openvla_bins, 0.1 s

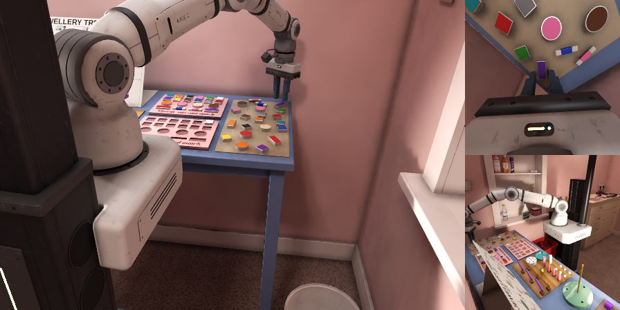R 168 -204 1261, -2 89 46, -72 -33 60, 26. Base. Camera 1229, 2 -88 -47

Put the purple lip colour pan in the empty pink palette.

128 131 130 128 128 128 61 128 128 128
